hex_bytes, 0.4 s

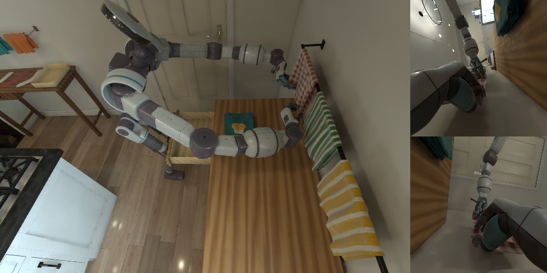R 434 907 787, 76 34 56, -49 -27 83, 23, tips 21 36 153, 30 79 155, 6 79 155. L 465 901 1009, 67 32 -67, 62 26 74, 2, tips 23 -51 149, 30 -71 152, 6 -76 153. Base. Camera 1886, -10 81 58, 99 12 0

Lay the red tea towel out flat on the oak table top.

8037B47FA800800800ECD80582C8018007B18028007B08028098487F8800800800FFF8007D77F48018297F58008267FD800800800
